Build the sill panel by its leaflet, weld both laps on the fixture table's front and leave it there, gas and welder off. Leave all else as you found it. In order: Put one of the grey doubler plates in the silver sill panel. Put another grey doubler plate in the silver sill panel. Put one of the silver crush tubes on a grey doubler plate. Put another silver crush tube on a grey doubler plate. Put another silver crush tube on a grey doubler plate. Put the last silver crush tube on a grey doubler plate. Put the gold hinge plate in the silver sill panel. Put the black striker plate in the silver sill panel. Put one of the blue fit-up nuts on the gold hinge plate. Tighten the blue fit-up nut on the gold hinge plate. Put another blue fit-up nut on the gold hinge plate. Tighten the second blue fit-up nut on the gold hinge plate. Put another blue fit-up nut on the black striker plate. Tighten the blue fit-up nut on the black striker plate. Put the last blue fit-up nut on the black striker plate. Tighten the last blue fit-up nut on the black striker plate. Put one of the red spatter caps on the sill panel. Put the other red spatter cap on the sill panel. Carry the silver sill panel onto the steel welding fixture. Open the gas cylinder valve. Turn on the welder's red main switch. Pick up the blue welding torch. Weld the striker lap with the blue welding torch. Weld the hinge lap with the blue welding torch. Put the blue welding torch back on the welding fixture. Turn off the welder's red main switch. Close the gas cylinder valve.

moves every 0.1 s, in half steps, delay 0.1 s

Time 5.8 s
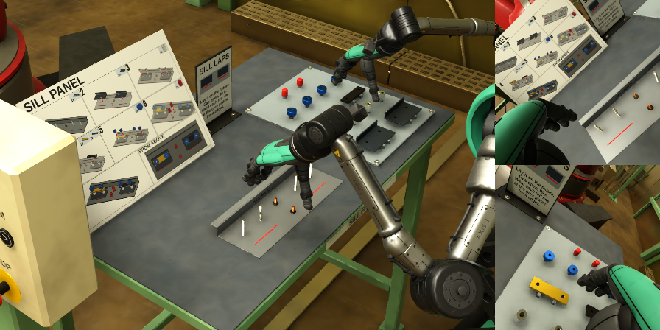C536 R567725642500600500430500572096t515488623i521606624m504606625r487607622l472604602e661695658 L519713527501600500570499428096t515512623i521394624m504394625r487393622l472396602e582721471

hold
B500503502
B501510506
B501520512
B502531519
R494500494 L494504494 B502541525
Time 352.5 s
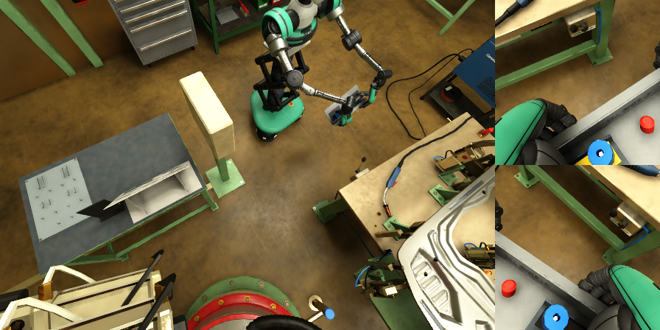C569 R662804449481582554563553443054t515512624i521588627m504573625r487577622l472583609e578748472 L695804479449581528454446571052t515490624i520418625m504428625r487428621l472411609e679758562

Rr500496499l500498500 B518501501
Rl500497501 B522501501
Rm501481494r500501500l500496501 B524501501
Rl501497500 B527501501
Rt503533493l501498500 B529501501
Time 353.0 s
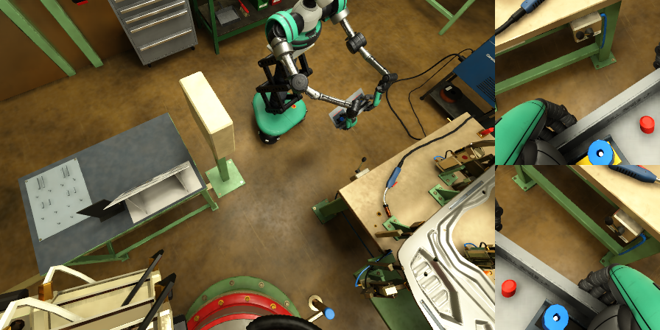C569 R669804443481582554563553443054t515512624i521588627m504573625r487576621l472583609e585748465 L702804472449581528454446571052t515490624i520418625m504428625r487428621l472411609e686758555

Rr500499500 B532502501
Rr500498500l500497501 B534502501
B536502501
Rr500501500 B538501501
Rl501498500 B540502502
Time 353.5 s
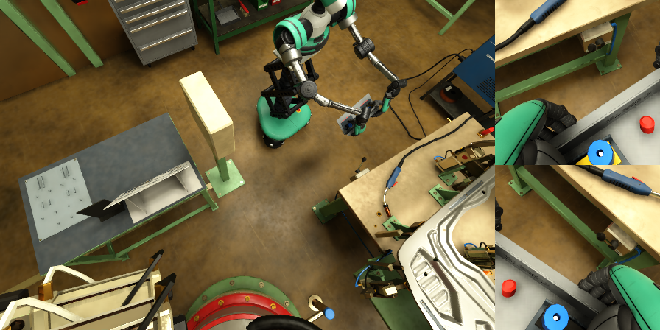C569 R680804431480582554564553444054t515512624i521588627m504573625r487576621l472584609e596748453 L714804461449581528454446571052t515490624i520418625m504428625r487428621l472411609e697758544

B541502502
Rr500498500 B541502502
B542502502
Rr500499500 B543502501
Rr500501500 B543502501
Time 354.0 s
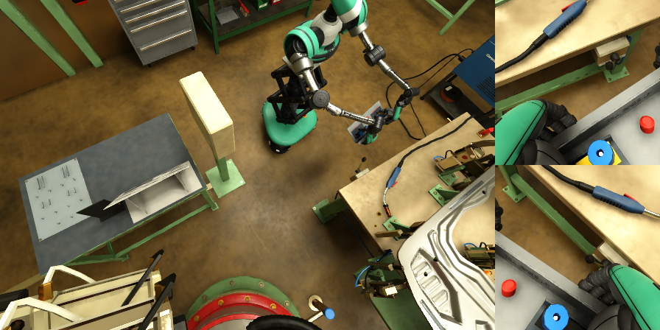C569 R695804417480582554564553444054t515512624i521588627m504573625r487576621l473584609e611748438 L728804446448581528453446570052t515490624i520418625m504428625r487428621l472411609e711758529

Rl500497500 B543502501
B543502502
Rr500499500 B543502502
Rl500496501 B541502502
B540502501
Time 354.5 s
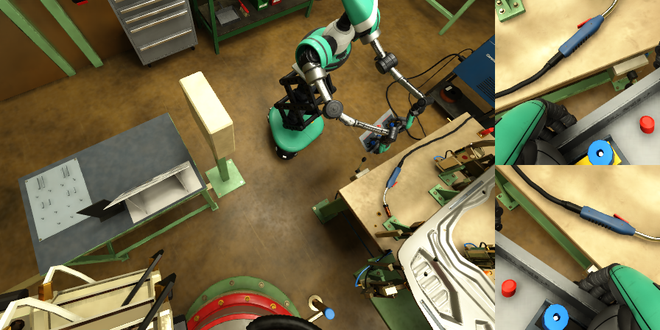C569 R711804401480582554564553444054t515512624i521588627m504573625r487577621l472583609e626748422 L744804431448581527453446570052t515490624i520418625m504428625r487428621l472411609e726758514

Rr501500500 B538501501
Rt502532493r500501500l501497500 B537502501
Rr500501500l501498500 B535502502
Rr500499500 B534502502
Rr500498500l500497500 B531501501
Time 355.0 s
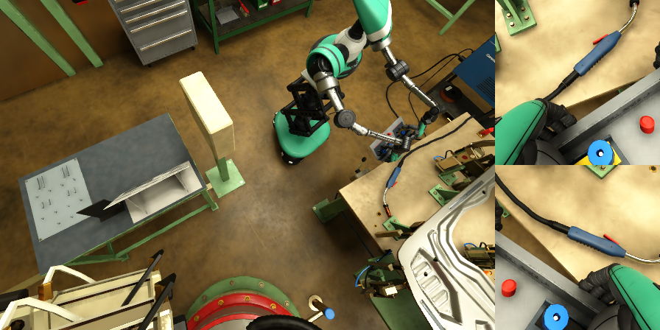C569 R724804388480582554565553445054t515512624i521588627m504573625r488577621l472583609e640748409 L757804418448581527452446570052t515490624i520418625m504428625r487428621l472411609e739758501

B528501500
Rr500501500l500496501 B525501501
B523501501
B520501501
Rr500498500l501498500 B517501501
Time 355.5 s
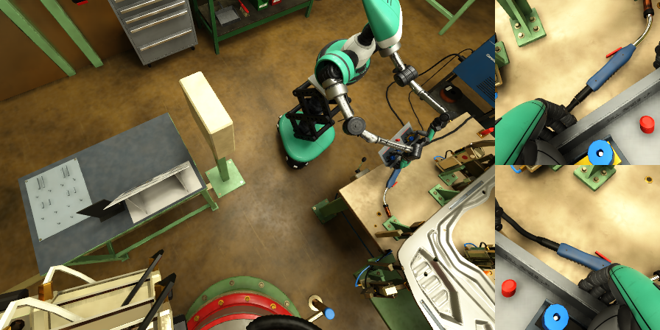C569 R735804378479582554565553445054t515512624i521588627m504573625r488577621l472583609e650748398 L767804408448581527452446569052t515490624i520418625m504428625r487428621l472411609e749758491

B514501501
Rr500499500 B510500500
Rr500501500l500497500 B507500500
hold
Rl500496501
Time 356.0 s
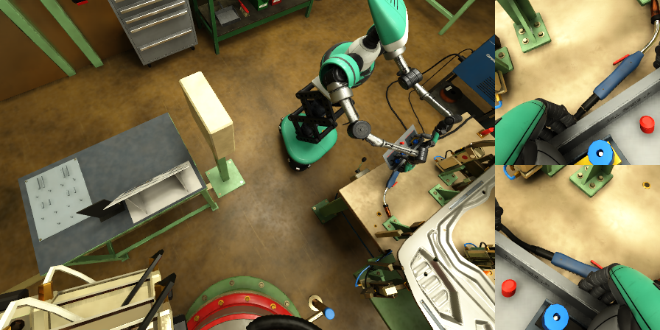C569 R739804374479582554565553445054t515512624i521588627m504573625r488577621l472584609e655748394 L772804404448581527452446569052t515490624i520418625m504428625r487428621l472411609e753758487

Rr500499500l501496501
hold
Rl501498500
Rr500501500
hold
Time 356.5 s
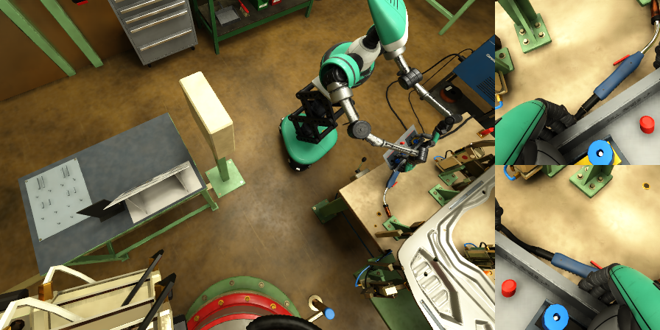C569 R739804374479582554565553445054t515512624i521588627m504573625r488577621l472583609e655748394 L772804404448581527452446569052t515490624i520418625m504428625r487428621l472411609e753758486

Rt502532494r500499500l500497501
Rr500498500
hold
Rr500501500l501498500
R499498503500500500500r500502500 L499498503
Rr500501500
Rr500498500 L497496503500500500500
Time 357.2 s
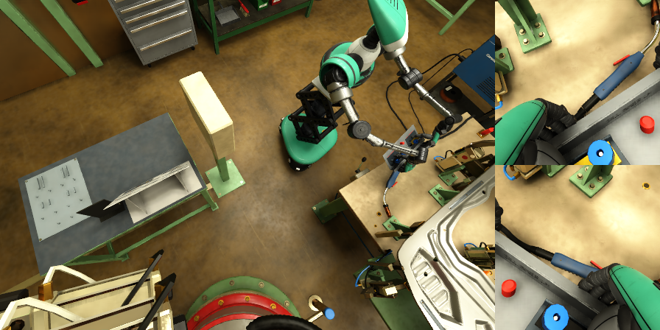C569 R740804374479582554565552445054t515512624i521588627m504573625r487577621l473584609e655748394 L772804404448581527452446570052t515490624i520418625m504428625r487428621l472411609e753758487

R498492501r500497500
Rr500499500 L498492501
Rr500502500 Lm501510497
B502500500
Rr501500500 B508499500
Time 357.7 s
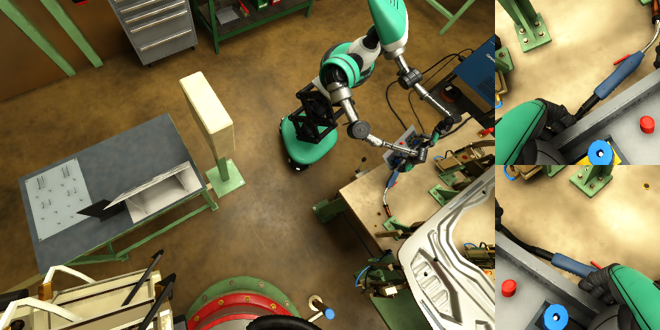C569 R739804374480582554565552445054t515512624i521588627m504573625r487577621l473584609e654748394 L772804404448581527452446569052t515490624i520418625m504428625r487428621l472411609e753758487

Rr500497500 B515499500
B522498500
Rr499500500 B528498500
Rr500503500l500497500 B533497500
B535497500
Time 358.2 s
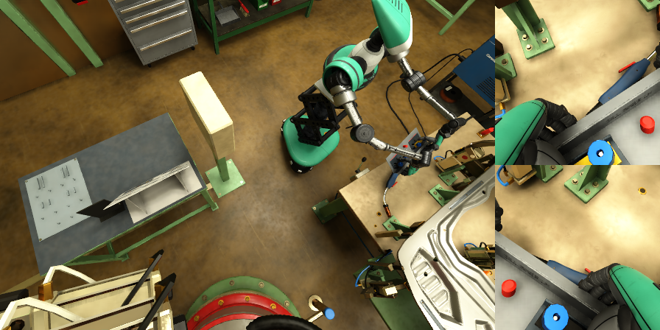C569 R745804366480582554565552445054t515512624i521588627m504573625r487577621l473584609e661748384 L778804396448581527452446569052t515490624i520418625m504428625r487428621l472411609e760758477

Rr500499500 B536496500
Rr500496500l500496501 B536497500
Rr500496500 B534497500
Rt501533493r500501500 B529497500
Rr500503500l501498500 B524497500
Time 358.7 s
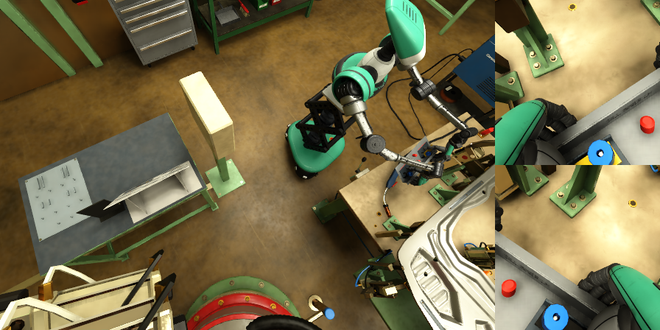C569 R755804353480582554565552445054t515512624i521588627m504573625r487576621l472583609e670748373 L788804383448581527452446569052t515490624i520418625m504428625r487428621l472411609e769758466

B517499500
Rr500499500 B510500500
Rr500496500
hold
Rr500501500l500497501 Lr501506498
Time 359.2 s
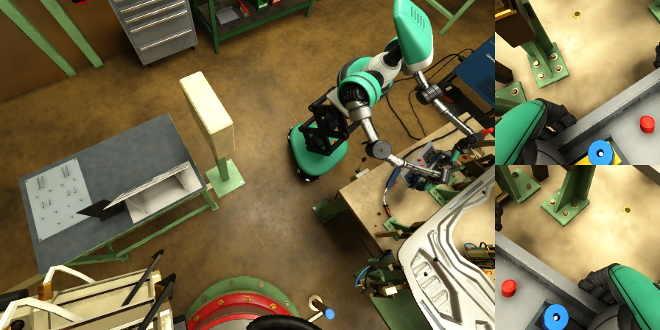C569 R760805347480582554565552445054t515512624i521588627m504573625r487577621l472584609e675748367 L793805377448581527452446569052t515490624i520418625m504428625r487428621l472411609e773758460

Rr500503500
Lr501506499
Rr500498500l501498500 Lr501505499
Rr500496500l501499500
Rr500497500 Lr500505499
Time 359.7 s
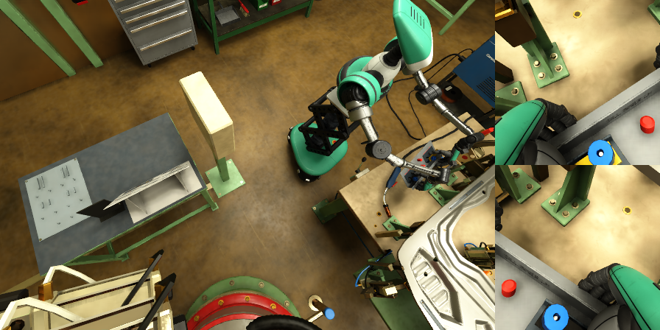C569 R760805347480582554565552445054t515512624i521588627m504573625r487578621l472584609e674748367 L792804377448581527452446569052t515490624i520418625m504428625r488428621l472411609e773758460

Rr500502500l500498500
Rr500503500 Lm500510497
R499498503500500500500r500502500 L499498503500500500500
R499504503t502532494r500497500l500497500e501512502 L499504503
R497518503r501495500e505538507 L497518503e496526495
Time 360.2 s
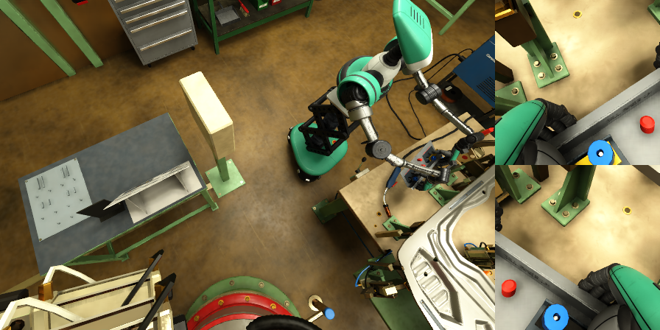C569 R760805347480582553565552445054t515512624i521588627m504573625r487578621l472584609e674748367 L792805377448581527452446569052t515490624i520418625m504428625r488428621l472411609e773758460

R496534502r500498500l501497501e508562508 L498532501e495548493
R498550501r500503500l501496501e508576508 L498548501e494562492
R500550500501500502500e509576505 L500550500e498566494
R498544501r500501500l500498500e507570501 L498544501501500502500e500562496
R499536503501500502500r500496500e506564498 L499536503e504558494
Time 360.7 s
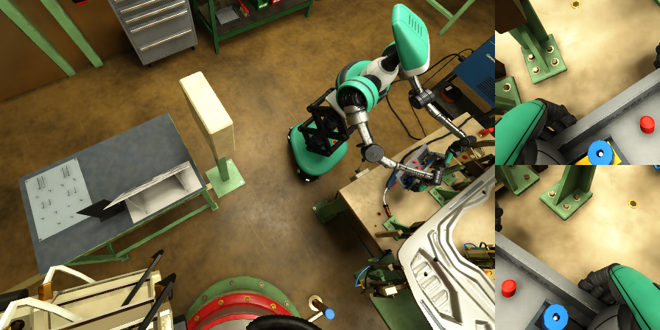C569 R759815347480582554565552445054t515512624i521588627m504573625r487578622l472583609e675763369 L792816377448581527452446569052t515490624i520418625m504428625r488428621l472411609e772771459

R497532503e505562496 L499532503e504560494
R499532503r500499500l501497500e506566498 L499532503e502562495
R498528501t501532493r500503500e506568499 L498526501e504562494
R500512500500500500500e508558499 L498512501499500498500e504552494
R498496501r500501500l500496501e507532501 L500494500t502464493e502526495
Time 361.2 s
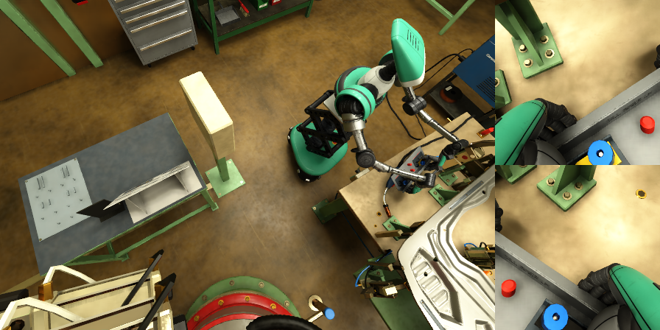C569 R759826347480582554565552445054t515512624i521588627m504573625r487577622l473583609e675781368 L792826377447581527452446569052t515490624i521418625m504428625r488428621l472411609e773787458

Rt501532494r500497500
R497490503r500496499l500497501
Rr500499500l501498500
Rr500503500
hold
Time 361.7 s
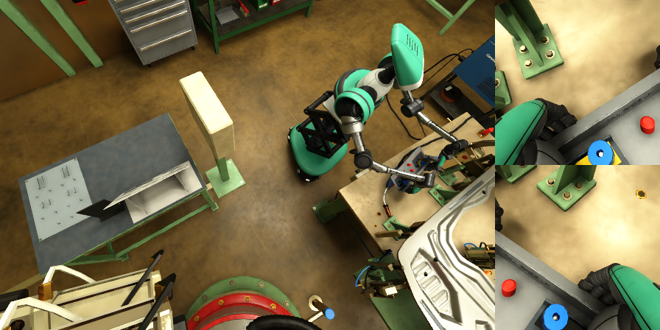C569 R759826347481582553566551445054t515512624i521588627m504573625r487576621l472583609e676785369 L792826377448581526451447569052t515490624i521418625m504428625r488428621l472411609e773790458

Rr501500500
Rr500496500l500497501
hold
Rr499500500
Rr500503500l500498500
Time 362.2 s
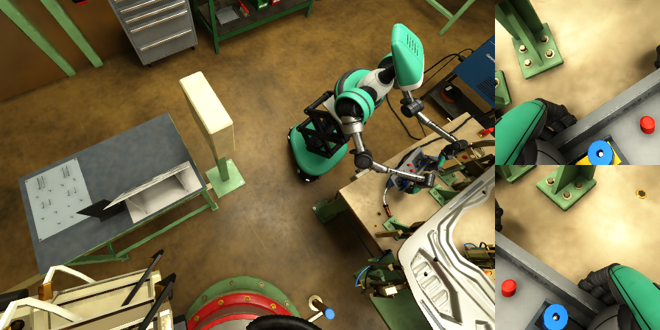C569 R759826347480582553566551445054t515512624i521588627m504573625r487576621l472583609e676785369 L792826377448581526451447569052t515490624i521418625m504428625r488428621l472411609e773790458

hold
Rr501500500
Rr500496500
Rl501497500
Rr499500500
Rt500533493r500503500 Lt503464493
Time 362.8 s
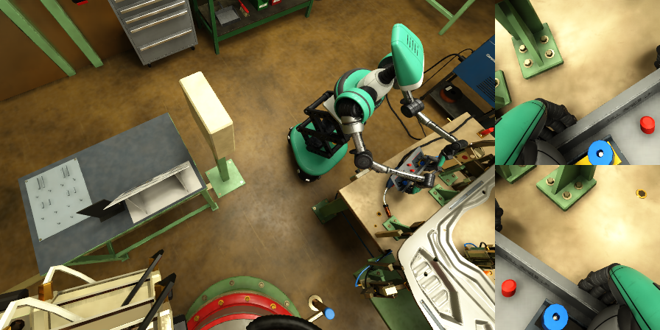C569 R760826347480582553566552445054t515512624i521588627m504573625r487576621l472583609e676785369 L792826377448581526451447569052t515490624i521418625m504428625r488428621l472411609e773790458

Rl500497501
Rt500532493r501500500
Rr500496500
Rl501498500
Rr500501500
Rr500503500
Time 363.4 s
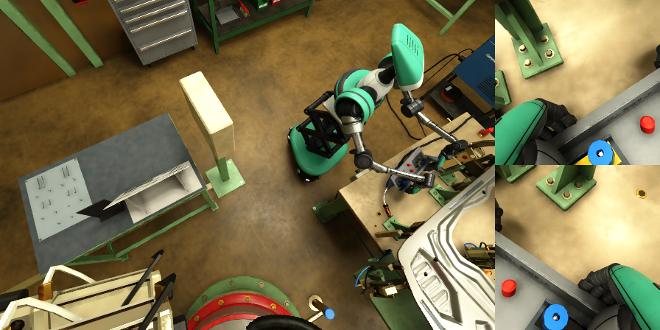C569 R760826347480582553566552445054t515512624i521588627m504573625r487576621l472584609e676785369 L792826377448581526451447569052t515490624i521418625m504428625r488428621l472411609e773790458

Rl500497500
Rt501532494r500498500 Lr500504500
R501494497498500501500r500495499 L499494498499500498500
R505496491497498497500r500497500l500496501 L502494495496498495500r501505499
R507498482493496494500r500502500 L505496487492498492500t502465493e511496506
R511502474490496491500r500504501 L508500479489496489500e517492510
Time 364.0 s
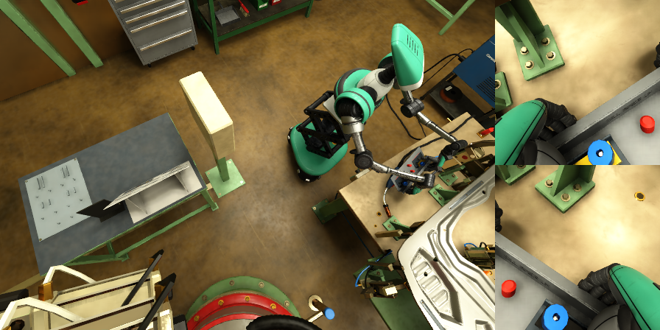C569 R760827346481583552567550445054t515512624i521588627m504573625r487576621l472583609e676785368 L793826376450583525450449570052t515490624i521418625m504428625r488428621l472411609e773790458

R516504467486496488500t501533493r500502500l501498500 L512502473486494488500e517490510
R519506464485494485500r500497500 L513504469485494485500e509496507
R520506461484494483500r500495499 L513504469484494483500
R518506460485494485500r500498500l500497500 L512504467484494483500
R520506459485494485500r500503500 L512504467482492484500r500504500
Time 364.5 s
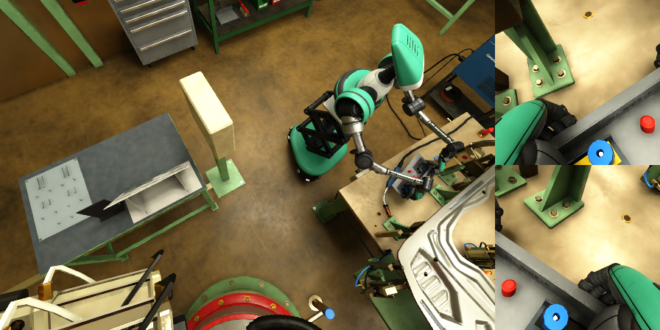C569 R765830336490591541575534443054t515512624i521588627m504573625r487576621l472583609e676785368 L796830368459590513441464572052t515490624i521418625m504428625r488428621l472411609e775790460

R520506461484492483500l500496501 L511506469482492484500
R519506462482492484500r500501500 L511508469482494484500
R517504464482494484500r500496500 L511506469484494483500r500505499
R516506467485494485500l501498500 L509508475484494483500
R513508475487494486500r500499500 L505510481485494485500
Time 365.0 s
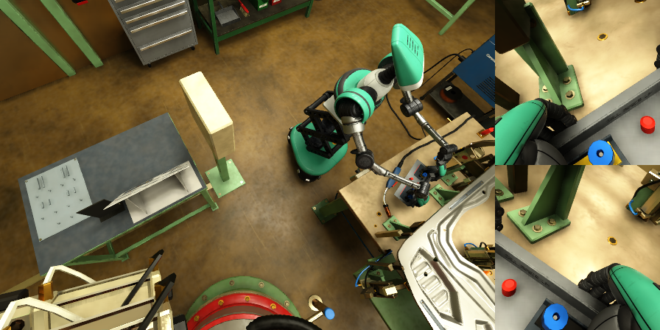C569 R771833325501596527582514444054t515512624i521588627m504573625r487576621l472583609e677784368 L800833359472596497433483573052t515490624i521419625m504428625r488428621l472411609e773792460

R509512481489496489500r500503500 L503514486489494489500
R507516486493498494500l501497500 L503514488492496492500
R504522490497500497500r500501500 L502522490m500510498
R502528495r500497500 L502528495t502464493
R499530498t500532493r501496500 L501530497
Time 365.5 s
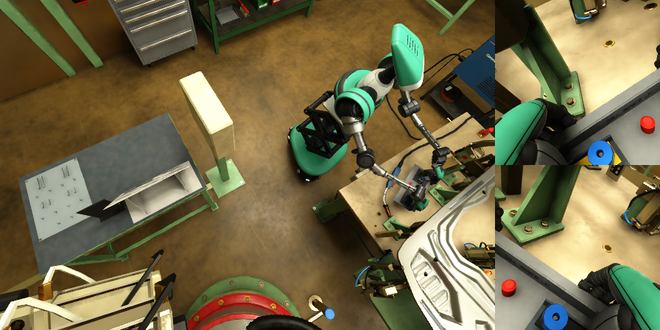C569 R773840320508598521584505446054t515512624i521588627m504573625r487578621l473583609e679785370 L801840355479597490430493571052t515490624i521419625m504428625r487428621l472411609e770794460

R498528501r500499500 L500526500
R498518501r500503500 L498520501
R499512503l500497501 L497512503
R499506503r500501500 L497508503
R499506503r500496500 L499504503
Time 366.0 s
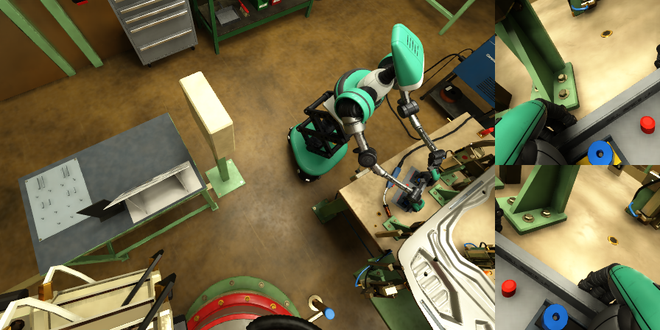C569 R773847320508598521584505446054t515512624i521588627m504573625r487578621l472583609e682785371 L801848355480597490430493571052t515490624i521419625m504428625r487428621l472411609e769794459

R499502503m501482495l501498500 L499502503
Rr500499500
Rr500504500
Rl500497500
Rt500533494r500501500
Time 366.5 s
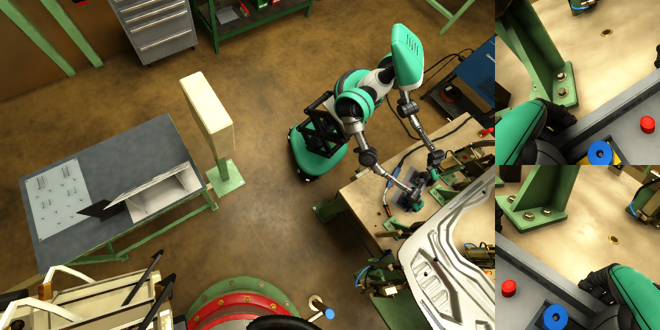C569 R774848320508598520584504445054t515512624i521588627m504573625r487577621l473583609e682784372 L801849355480597489430494571052t515490624i521419625m504428625r487428621l472411609e768795459

Rt500531494i500492500m501485496r500496500 Lt502466494i500518498
Rt500515498i500496500m501491498r500498500l500499500 Lt501483498i500509499m500505499r500502500
Rt500499500i500501500m500499500r500501500l501500500 Lt500501500i500500501m500501500r500500501
Rm500501500r500503500l500501500 Li500499500m500499500r500499500l500499500
Rt500499500i500502501m500502500r500504500l500501500 Lt500501500i500499500m500498500r500498500l500498499
Ri500502501m500502500r500504500l500501500 Li500499500m500497500r500497500l500497499
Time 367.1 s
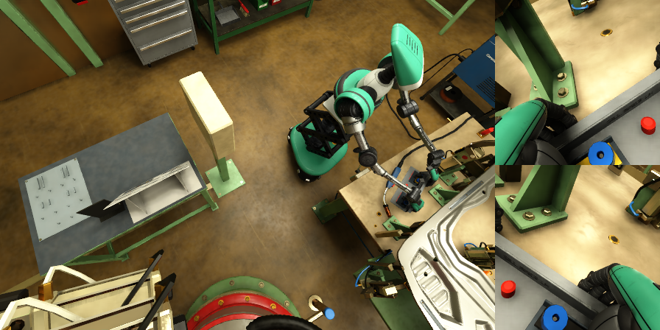C569 R773848320508598520584505445058t515509624i521589627m504574625r487577621l473584608e682784372 L801848355480597489430493571057t515494624i521416625m504428625r487428621l472411609e768795459

Rt500498500i500502501m500503501r500505500l500504500 Lt500501500i500498500m500496500r500496500l500496498
Rt500490500i500508498m500514500r500514500l500511499 Lt500506500i500492500m500486500r500486500l500493497
Rt501484499i500511497m501522500r500519500l500512497 Lt500512500i500487500m500477500r500478500l499487494
Rt500489500i501513496m501523500r500513500 Lt500511500i500487500m500481501r500481500l499488494
Rt500497500i501508497m501522498r500506500 Lt500504500i500495500m500482499r500484499
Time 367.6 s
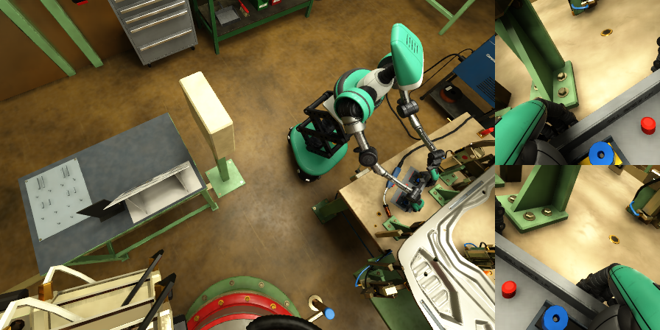C569 R773848320507598521584505445079t515499624i521599626m504587625r487593622l472595607e683784372 L801848355480597489430493571076t515501624i521407625m504413625r487413622l473406607e768795459

R499502498i500502499m500516497 Lt500499500m500488499r500495500
Rm500510498 Li500502500r500501500l499498499
Rm499496501r500499500 Ll499499499
Rm499490502 Lm500500501l499500500
Ri500499501m500490502r499500500 Lm500502500
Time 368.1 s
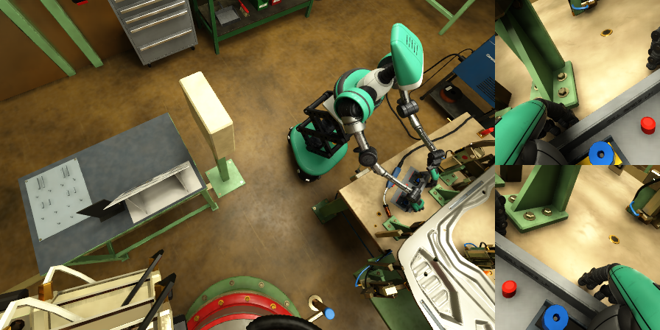C569 R773848320508598520584505446096t515496624i521606624m504608623r488598621l472598606e682784372 L801848355480597489430493571090t515504624i521403625m504395624r487402621l472401605e768795459

Ri500498501m500493501 Lm500503500l500499500
R500490500i500497501m500494501 L500490500m500505500
R498474501i500496501m500494501 L500472500m500505501
R500458500i500496500m500498500 L499456498m500504501
R500452500i500496500m500501500 L499448498
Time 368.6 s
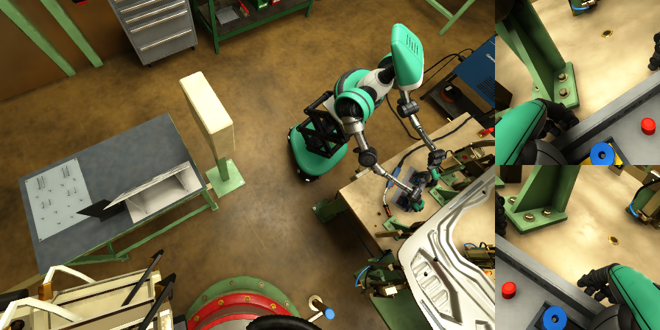C569 R773846320507598521584505445088t515496624i521603625m504596625r487598621l472598606e682785371 L801846355480597490430493571088t515504624i521403625m504400625r487402621l472402606e769795459

R500450500i500496500 L498450501m500502500
R498450501 L497450503
R487448510 L484448513e519498520
R472446525r501500500 L466442527e519506535
R450442536 L452438546500500500500
